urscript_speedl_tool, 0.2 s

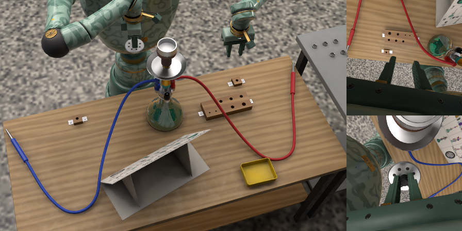R -104 1263 1145, 0 100 -1, 11 -1 -99, 17. L 272 1308 1144, 1 100 1, -98 1 -18, 36. Base. Camera 1719, 3 84 55, 100 -3 0

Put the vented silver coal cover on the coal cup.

speedl(in_tool([0.116, 0.055, -0.246, 0.00, 0.00, 0.00]), a=5) # right
rq_move(255) # right
speedl(in_tool([0.000, 0.000, 0.000, 0.00, 0.00, 0.00]), a=5) # left
rq_move(172) # left
set_base([0.000, 0.000, 0.00])
